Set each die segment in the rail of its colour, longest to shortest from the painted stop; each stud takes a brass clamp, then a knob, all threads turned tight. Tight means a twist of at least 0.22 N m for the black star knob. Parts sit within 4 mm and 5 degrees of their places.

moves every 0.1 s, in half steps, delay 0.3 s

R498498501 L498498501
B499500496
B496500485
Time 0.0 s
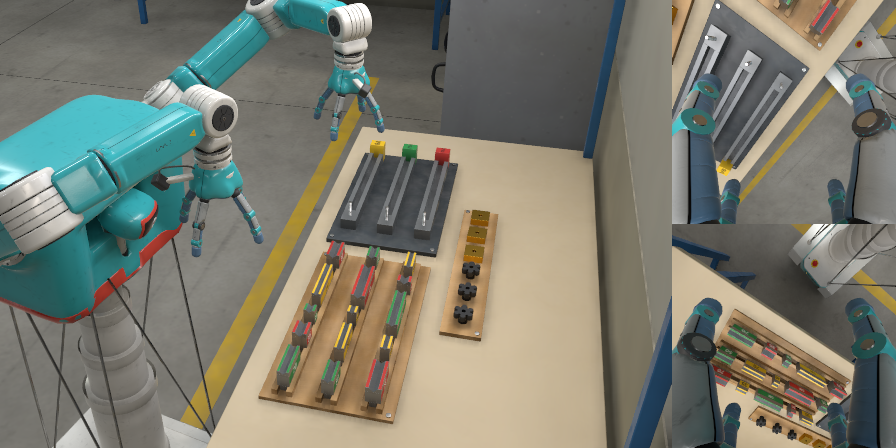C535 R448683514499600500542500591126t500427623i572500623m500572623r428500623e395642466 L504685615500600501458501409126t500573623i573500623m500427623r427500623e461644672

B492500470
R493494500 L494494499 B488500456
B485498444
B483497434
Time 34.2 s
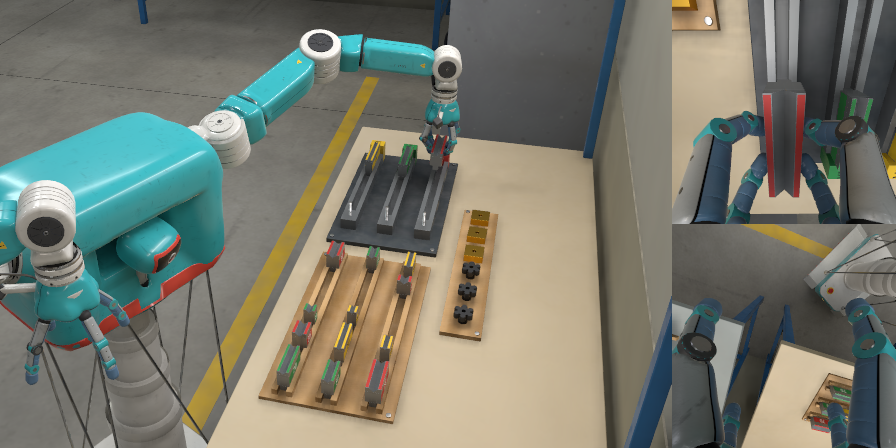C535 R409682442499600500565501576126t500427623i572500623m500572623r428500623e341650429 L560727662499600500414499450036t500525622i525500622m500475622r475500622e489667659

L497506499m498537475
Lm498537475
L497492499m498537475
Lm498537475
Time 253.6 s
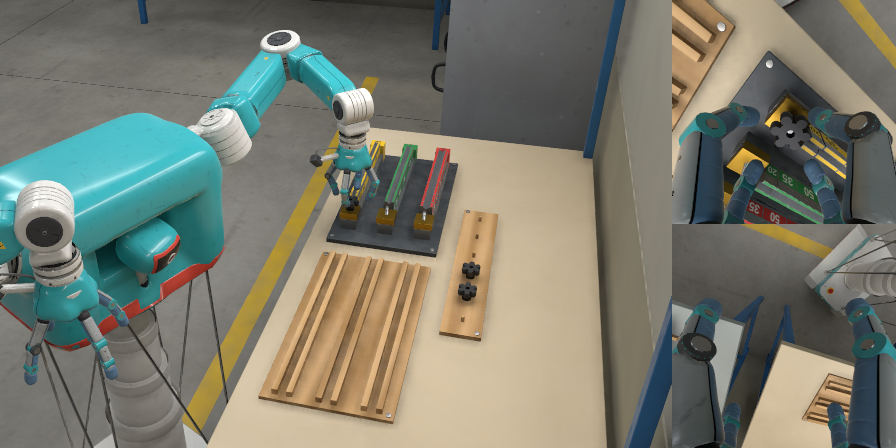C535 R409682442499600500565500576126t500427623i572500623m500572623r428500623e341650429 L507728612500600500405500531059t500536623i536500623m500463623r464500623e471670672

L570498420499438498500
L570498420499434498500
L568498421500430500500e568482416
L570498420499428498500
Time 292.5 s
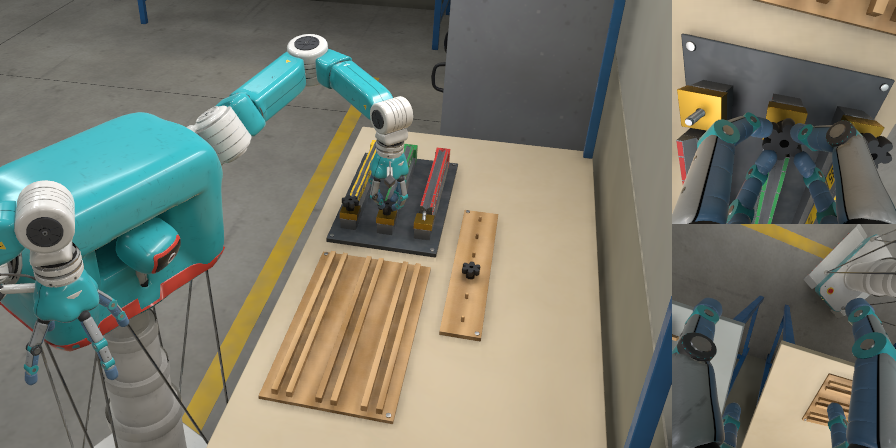C535 R409682442499600500565500576126t500427623i572500623m500572623r428500623e341650429 L525732610500600501414500449022t500517622i522500622m500482623r478500622e481671666

L498500501500604500500i464500475
L498498501500604500500
L498498501501598502500
L498498501501562502500
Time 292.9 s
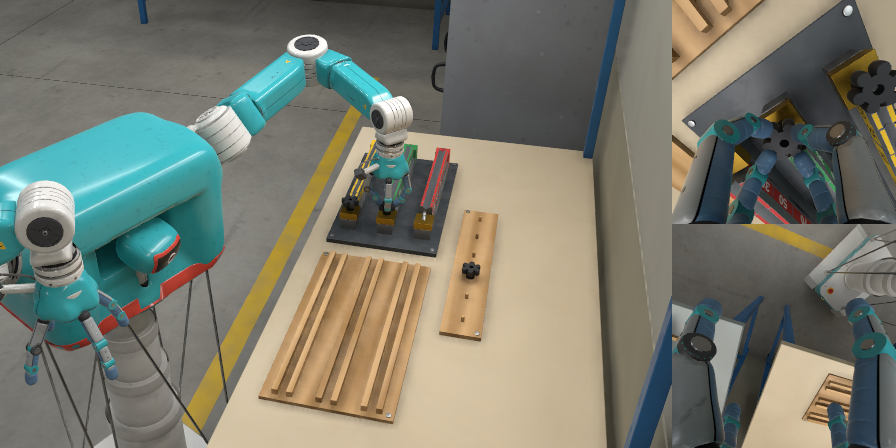C535 R409683442499600500565500576126t500427623i572500623m500572623r428500623e341650429 L525732610500600501403499526022t500517622i522500622m500482623r478500622e481671666

hold
hold
hold
L498498501500496500500t500487493i479500490m500521488r520500490
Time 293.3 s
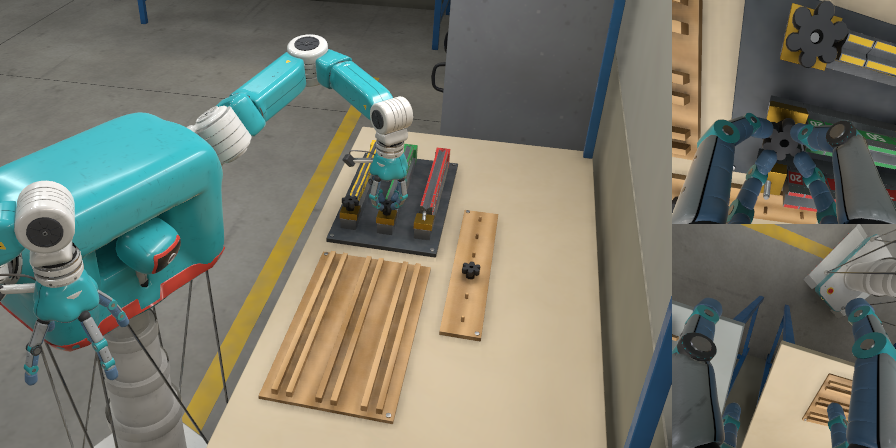C535 R409682442499600500565500576126t500427623i572500623m500572623r428500623e341650429 L525732610500600502432498574022t500517622i522500622m500482623r478500622e481671666

L498496501500494500500t500500501i499500500m500501500r501500500
L498494501500492500500t500502500i501500500m500498500r499500500
L498496501500488500500t500503500i503500500m500497500r497500500
L498496501500478500500t500505500i504500500m500495500r495500500e499508503
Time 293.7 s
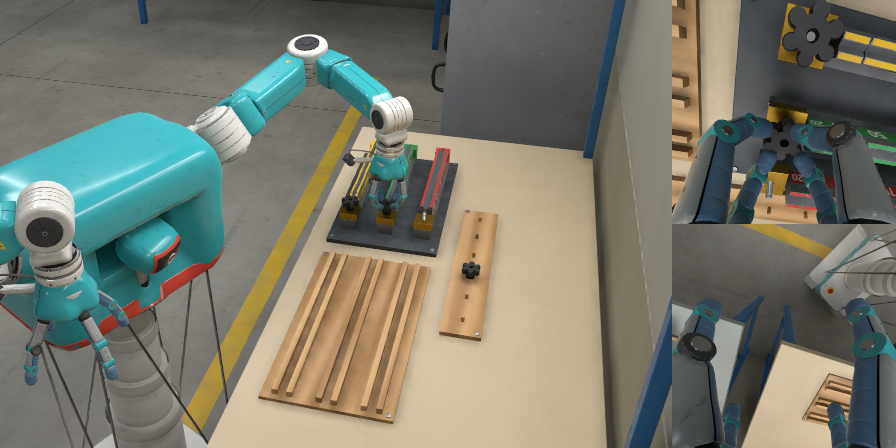C535 R409682442499600500565500576126t500427623i572500623m500572623r428500623e341650429 L525732610500600502431499573022t500517622i522500622m500482623r478500622e481671666

L498494501499462498500t500509500i508500500m500490500r491500500
L500496500499436498500t500509501i506500501r492500501
L500498500500410500500t500507501i503500501r497500501
L500496500500398500500
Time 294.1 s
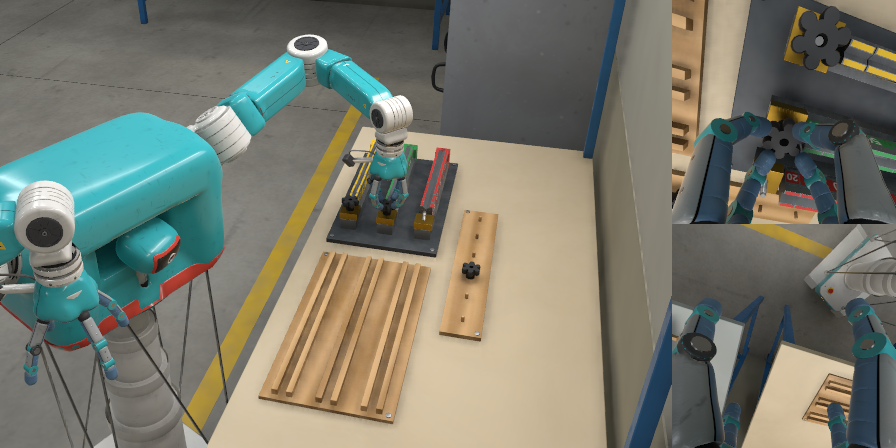C535 R409682442499600500565500576126t500427623i572500623m500572623r428500623e341650429 L525731610500600502422499563029t500521622i525500622m500478623r475500622e481672666

L498498501499396498500m500498500e498504501
L498498501501396497500t500501500
L500496500500396500500i501500500
L500496500500396500500
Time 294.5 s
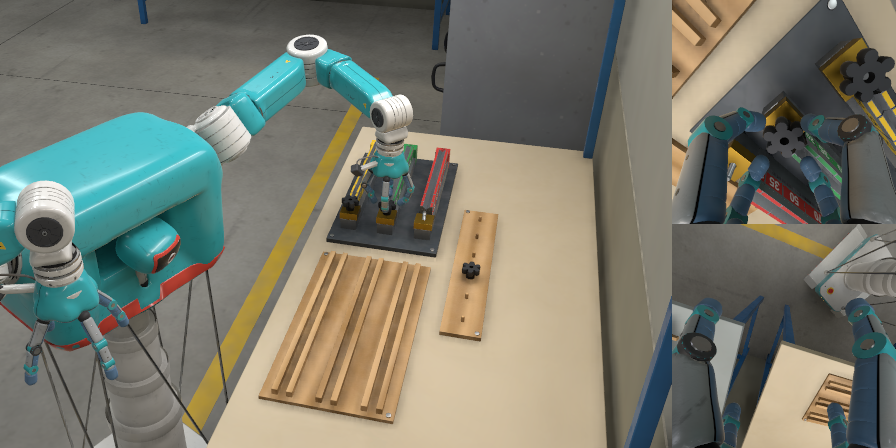C535 R409683442499600500565500576126t500427623i572500623m500572623r428500623e341650429 L525731610499600501400499500045t500529623i530500623m500471623r470500623e481671666

L498498501500396500500r499500500e502504499
L498498501501396497500
L500498500501396497500
L498498501500398500500
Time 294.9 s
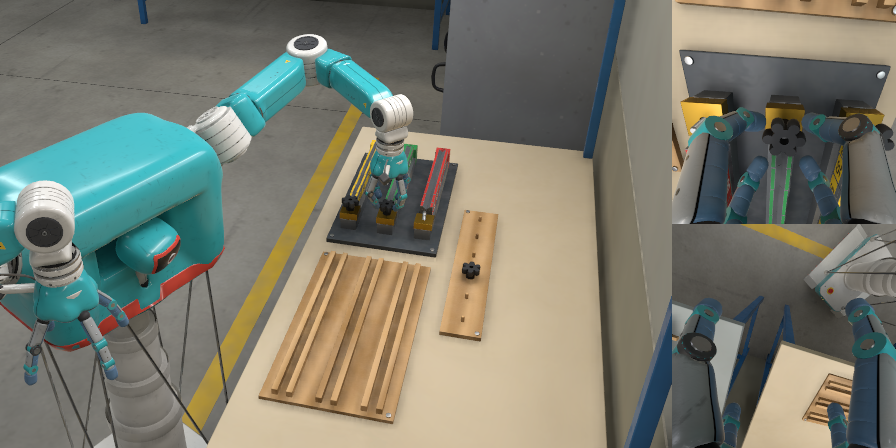C535 R409682442499600500565500576126t500427623i572500623m500572623r428500623e341650429 L525731610499600501430501428046t500530623i530500623m500470623r470500623e481671666

L498498501500396500500e502502499
L498498501499396498500
L500498500499396498500
L498498501502396499500
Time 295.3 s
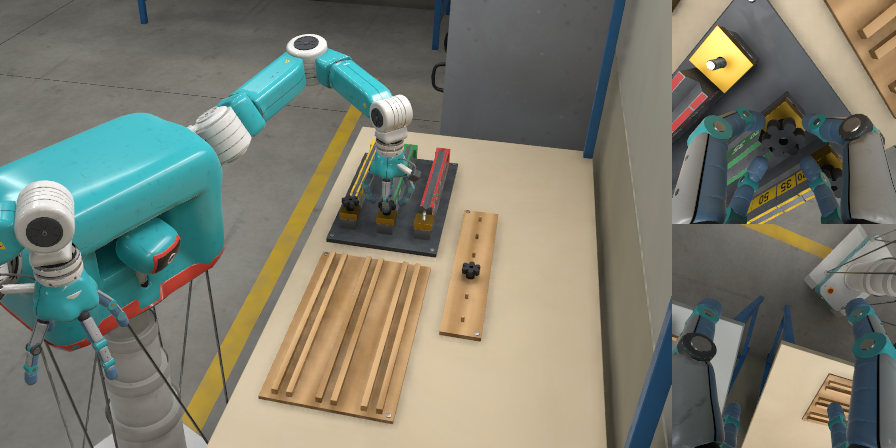C535 R409682442499600500565500576126t500427623i572500623m500572623r428500623e341650429 L525731610499600501501502400046t500530623i531500623m500470623r469500623e481671666

L500496500502396499500e503502498
L500498500500396500500
L499498503499396498500
L498498501499396498500
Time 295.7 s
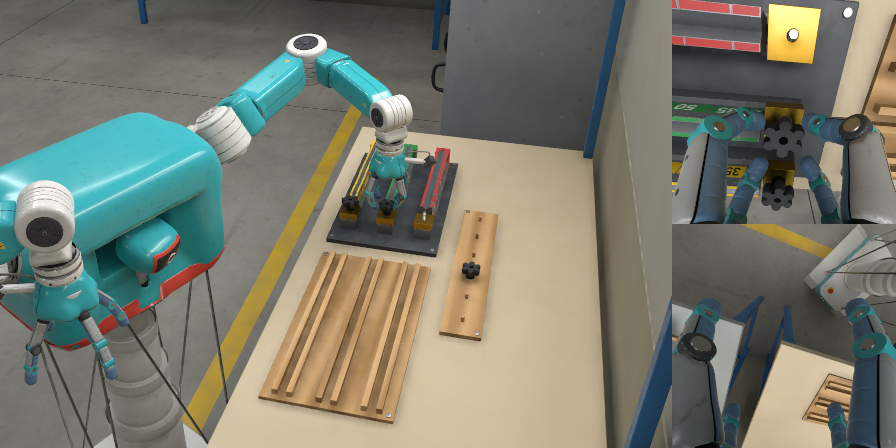C535 R409682442499600500565500576126t500427623i572500623m500572623r428500623e341650429 L525731610500600502572501431046t500530623i531500623m500470623r469500623e481671666

L498496501500396500500
L500498500500398500500e503504498
L500498500502396499500
L498498501502396499500
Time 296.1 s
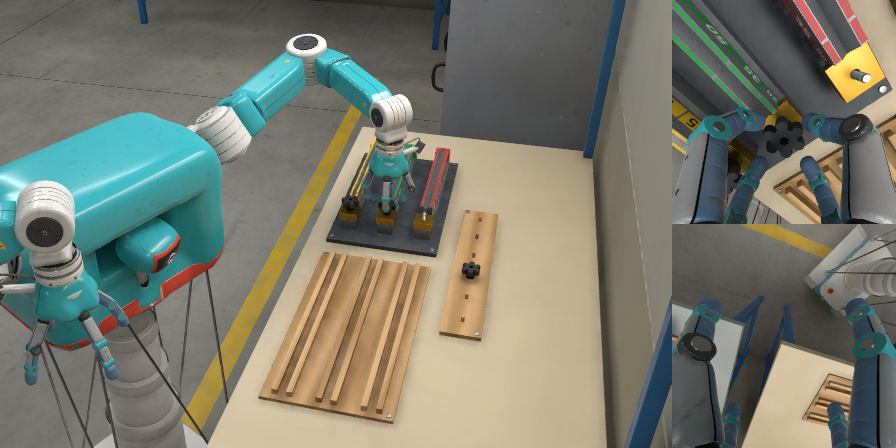C535 R409682442499600500565500576126t500427623i572500623m500572623r428500623e341650429 L525731610500600501600500503046t500530623i531500623m500470623r469500623e481670666

L498498501500396500500
L498498501499396498500
L500498500499396498500e500504500
L500498500500396500500
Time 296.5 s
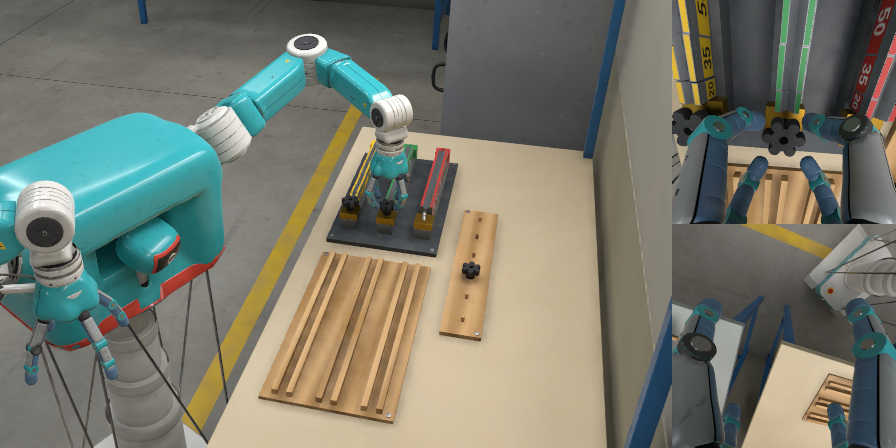C535 R409682442499600500565500576126t500427623i572500623m500572623r428500623e341650429 L525731610500600502568499573046t500530623i531500623m500470623r469500623e481670666

L498498501500402500500
L498502501500426500500
L498504501500452500500
L500502500500476500500
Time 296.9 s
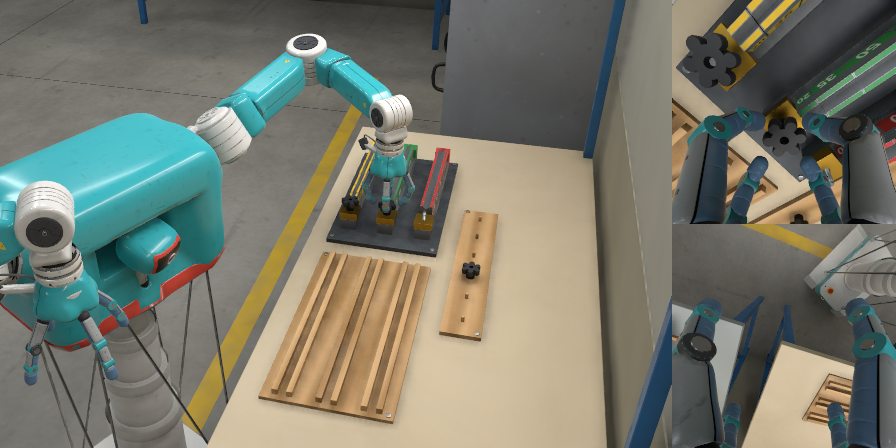C535 R409682442499600500565500576126t500427623i572500623m500572623r428500623e341650429 L525731610500600501496499600046t500530623i531500623m500470623r469500623e481670666

hold
hold
hold
L499498503502504499500t500496500i494500499m500504500r505500500
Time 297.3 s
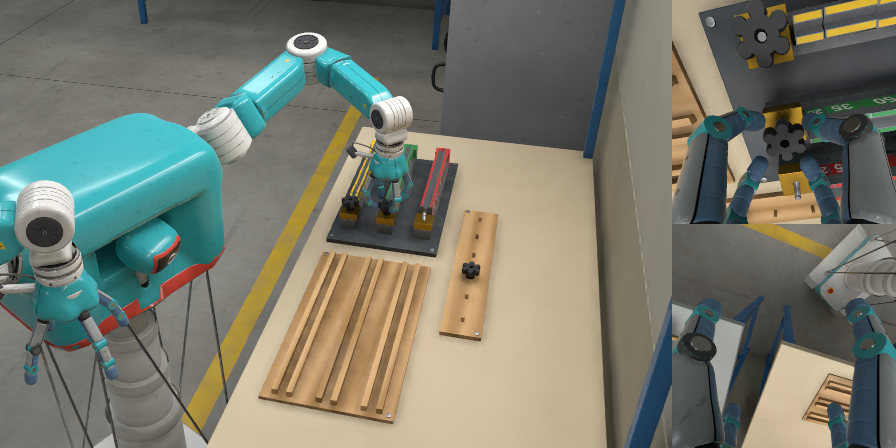C535 R409682442499600500565500576126t500427623i572500623m500572623r428500623e341650429 L525732610499600501465499594046t500530623i531500623m500470623r469500623e481670666

L499500503502508499500
L500500500500510500500t500496500i495500500
L500498500498514501500t500496500i496500500m500504500r505500500
L498496501500536500500t500498500i496500500m500504500r505500500
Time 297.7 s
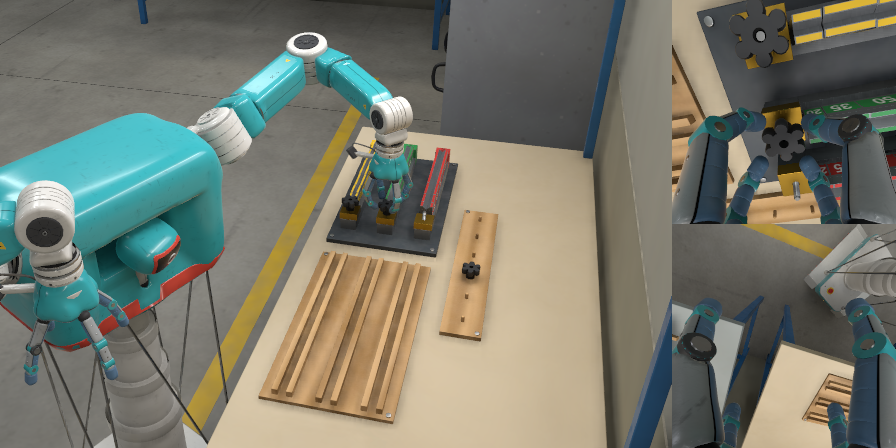C535 R409682442499600500565500576126t500427623i572500623m500572623r428500623e341650429 L525732610500600502468498595041t500527623i527500623m500472623r472500623e481670666

L498498501500562500500t500501500i495500500m500504500r505500500e501508502
L500498500500584500500i495500500m500499500r505500500
L500498500498598501500t500495498i494500497m500507497r507500497
L498500501501602502500t500483493i478500488m500522489r522500488
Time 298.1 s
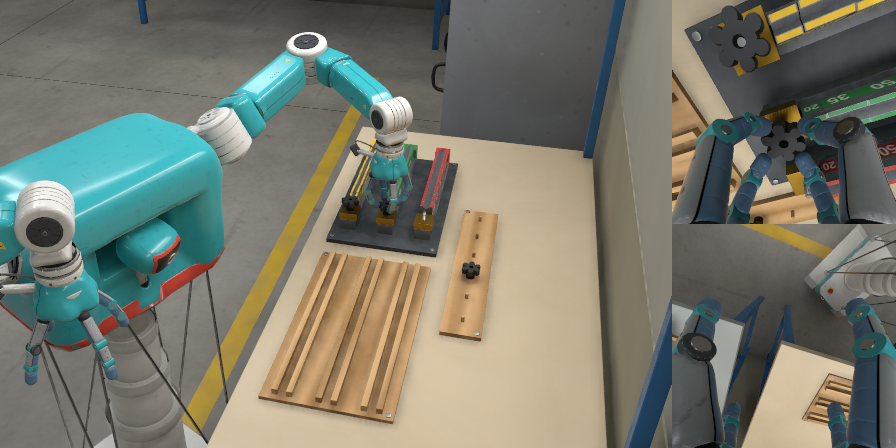C535 R409682442499600500565500576126t500427623i572500623m500572623r428500623e341650429 L525732610500600502496498600037t500525623i523500623m500475623r477500623e481670666

L498498501501604502500t500474486i466500477m500535478r534500476
L498498501500604500500t500473484i465500474m500536475r536500473e500506500
L498498501498604501500t500475485m500535476r535500474
L499500503499604503500t500478487i466500475
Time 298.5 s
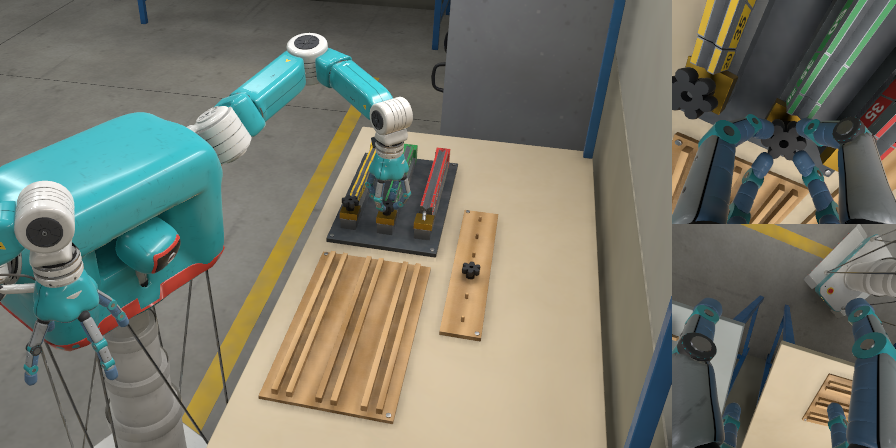C535 R409683442499600500565500576126t500427623i572500623m500572623r428500623e340650429 L525732610500600502566499575031t500522622i520500622m500478622r480500622e481670666

L501500502501604502500
L501500502498604501500
L501500502498604501500e498506504
L501500502499604503500
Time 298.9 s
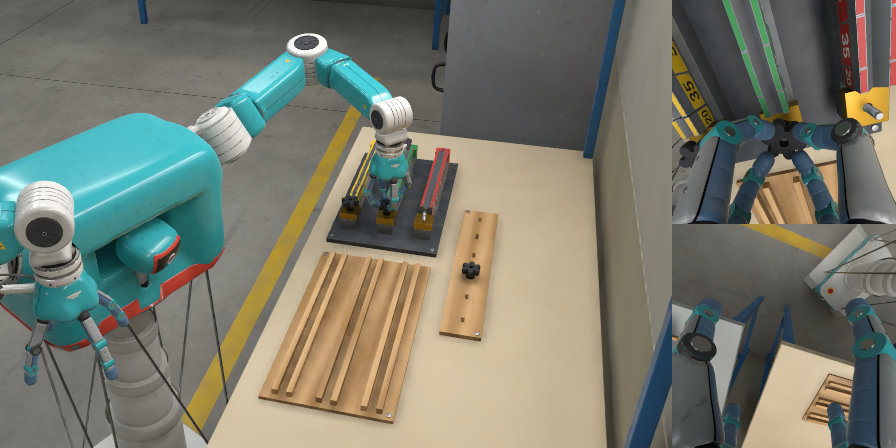C535 R409682442499600500565500576126t500427623i572500623m500572623r428500623e341650429 L525732610500600502600500506028t500519620i520500622m500478621r480500622e481670666

L500500500499604503500
L500500500501604502500
L500500500501604502500e503502498
L500500500499604503500
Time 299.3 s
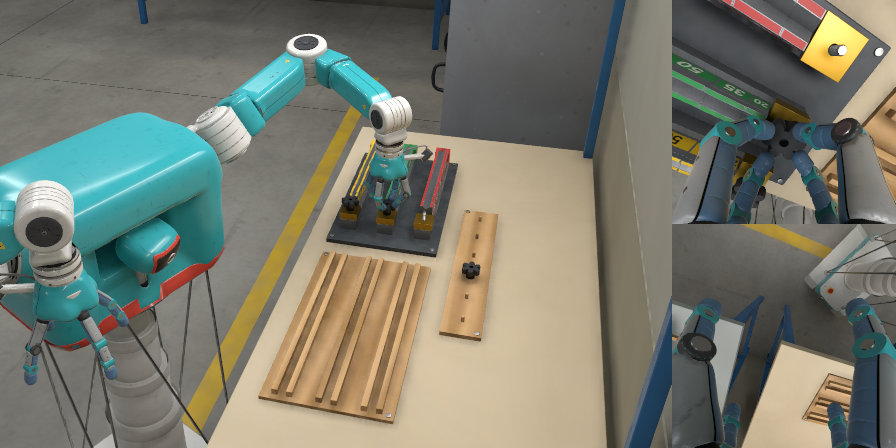C535 R409682442499600500565500576126t500427623i572500623m500572623r428500623e341650429 L525732610500600501574501433028t500520620i520500622m500478621r480500622e481670666

L500500500499604503500
L500500500501604502500
L500500500501604502500e503502498
L500500500501604502500
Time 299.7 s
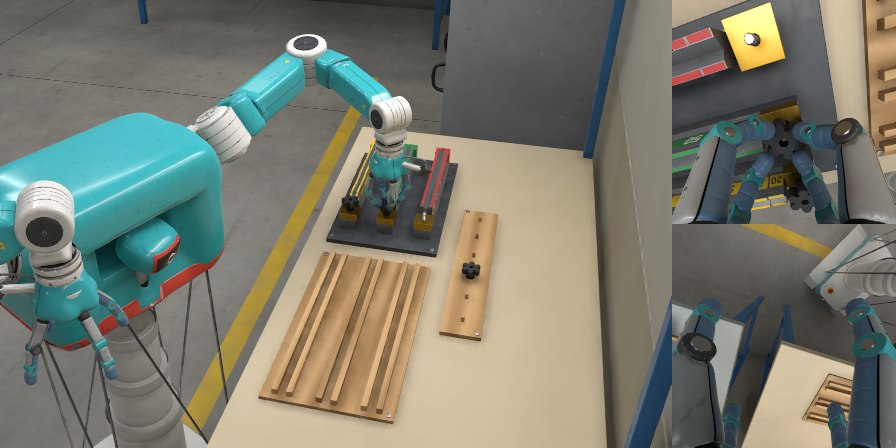C535 R409682442499600500565500576126t500427623i572500623m500572623r428500623e341650429 L525732610500600501505501400028t500520620i520500622m500478621r481500622e481671666

L500500500501604502500
L500500500501604502500e503502498
L500500500501604502500
L500500500501604502500
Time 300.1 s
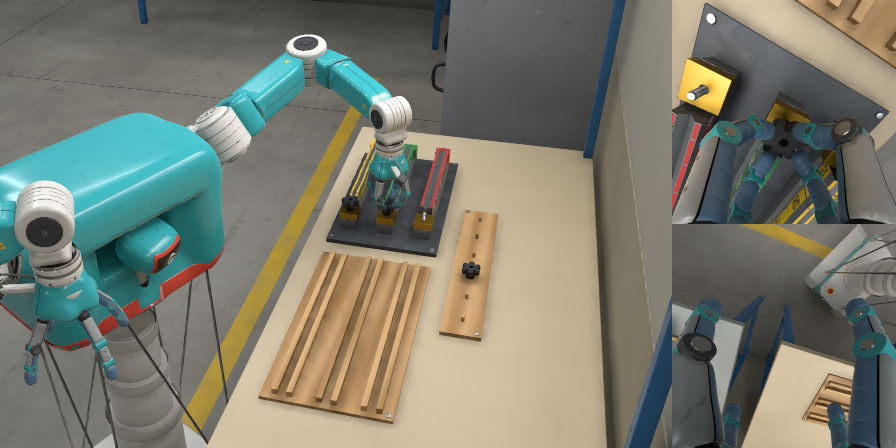C535 R409682442499600500565500576126t500427623i572500623m500572623r428500623e341650429 L525732610500600501432501427028t500520620i520500622m500478621r481500622e481671666

L500500500501604502500
L500500500501604502500e503506501
L500500500500604500500
L498500501500604500500
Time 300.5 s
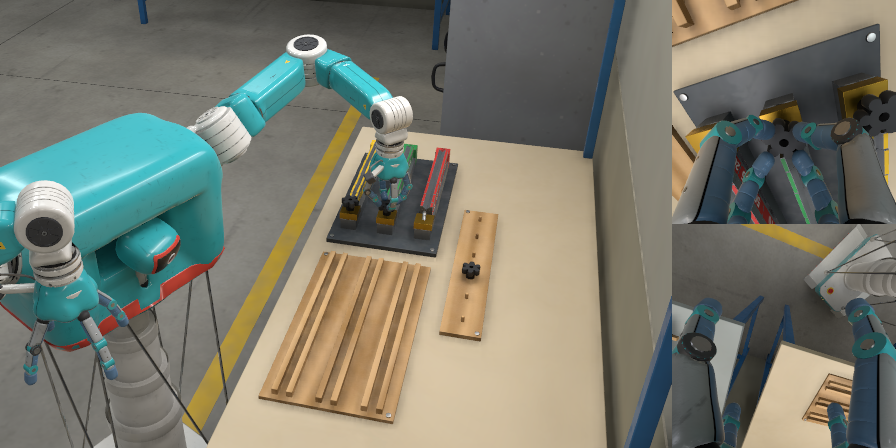C535 R409682442499600500565500576126t500427623i572500623m500572623r428500623e341650429 L525732610499600501400500496028t500520621i520500622m500478621r481500622e481671666

L498500501503598501500
L498500501503562501500
hold
hold
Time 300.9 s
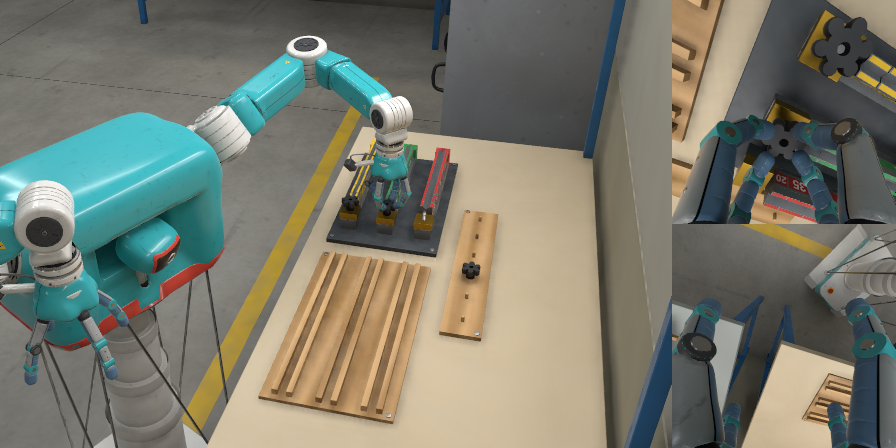C535 R409683442499600500565500576126t500427623i572500623m500572623r428500623e341650429 L525732610500600501426499567028t500520621i520500622m500478621r481500622e481671666

hold
L498498501500496500500t500480489i469500478m500532480r531500478
L498496501500492500500t500491496i483500490m500518491r517500490
L498494501502490499500t500505501i503500499m500499500r497500499
L498492501502488499500t500511503i510500501m500492502r489500501
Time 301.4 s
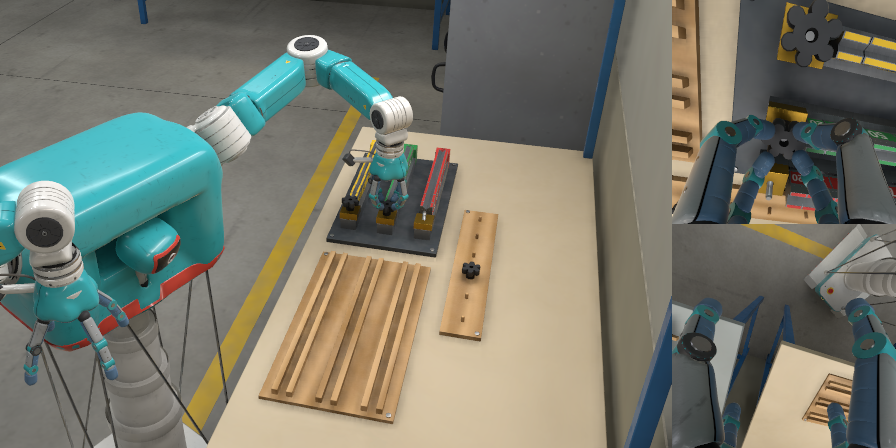C535 R409683442499600500565500576126t500427623i572500623m500572623r428500623e341650429 L525732610500600501432499574028t500520621i520500622m500478621r481500622e481671666

L498492501500478500500t500512503i512500502m500490502r488500502
L498494501500464500500t500508502i510500502r490500502
L500496500500436500500t500502500i504500500m500496500r496500500
L500496500500410500500i501500500m500499500r499500500e502502499
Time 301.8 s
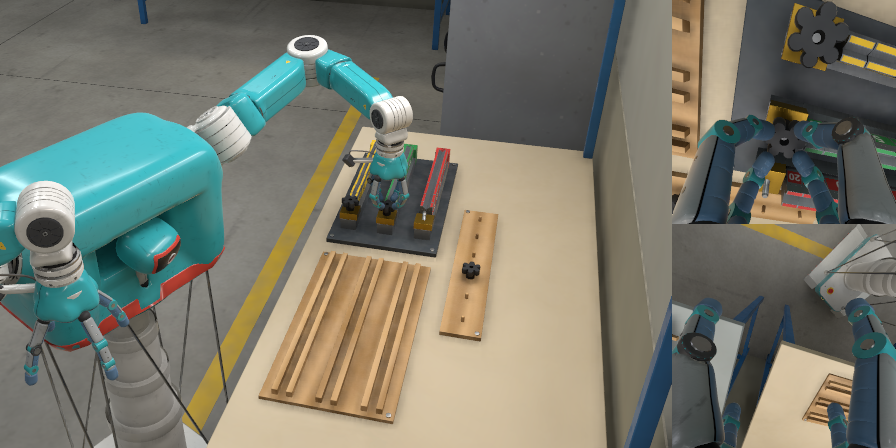C535 R409682442499600500565500576126t500427623i572500623m500572623r428500623e341650429 L525731610500600502426499567037t500526623i524500622m500475622r476500622e481671666

L500496500501398497500
L500498500501396497500
L498498501499396498500
L498498501500396500500e498504504
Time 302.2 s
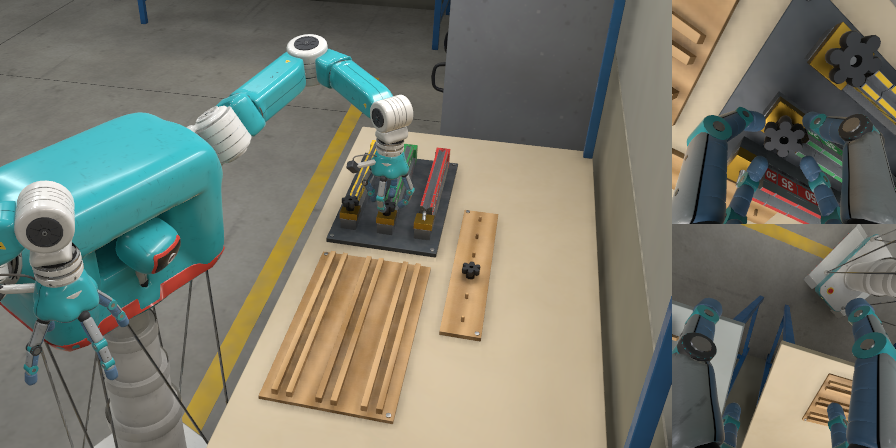C535 R409683442499600500565500576126t500427623i572500623m500572623r428500623e341650429 L525731610499600502402499519048t500530623i530500623m500469623r469500623e481671666

L498498501500398500500
L500496500501396497500
L500498500501396497500
L498498501499396498500e500504500
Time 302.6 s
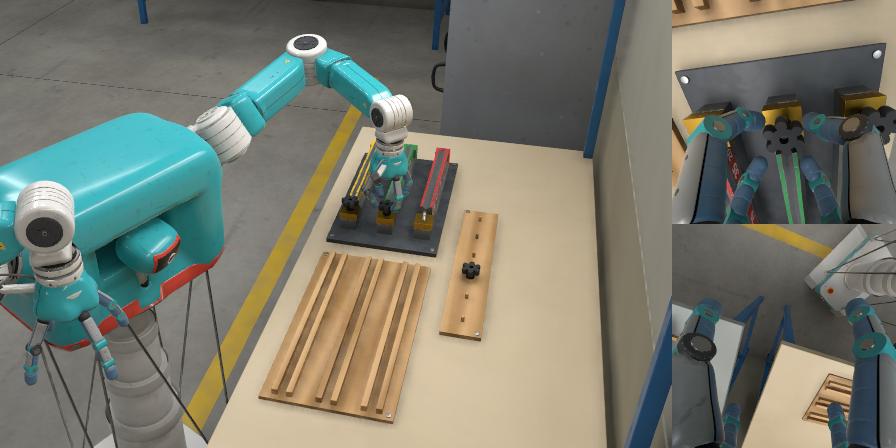C535 R409682442499600500565500576126t500427623i572500623m500572623r428500623e341650429 L525731610499600502417500444047t500530623i531500623m500469623r469500623e481671666

L498498501500396500500
L498498501500396500500
L500498500499396498500
L500496500501398497500e502502499
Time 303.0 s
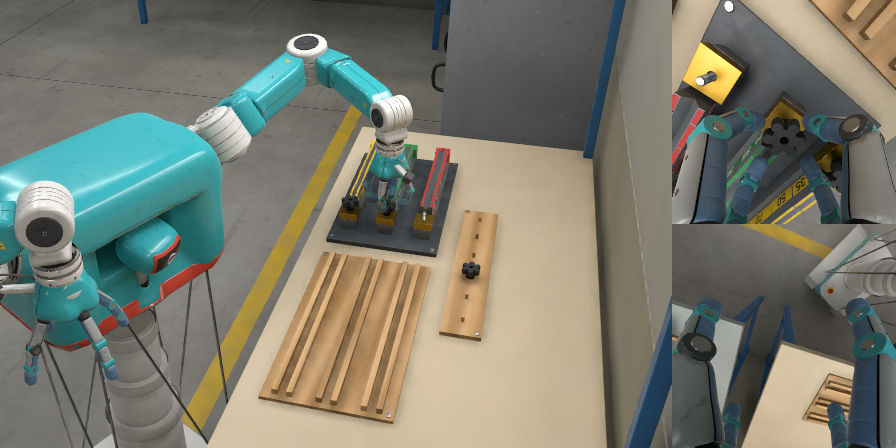C535 R409682442499600500565500576126t500427623i572500623m500572623r428500623e341650429 L525731610500600501482501402047t500530623i531500623m500469623r469500623e481671666

L498498501502398499500
L498498501500396500500
L498498501500396500500
L500496500501396497500e502504499
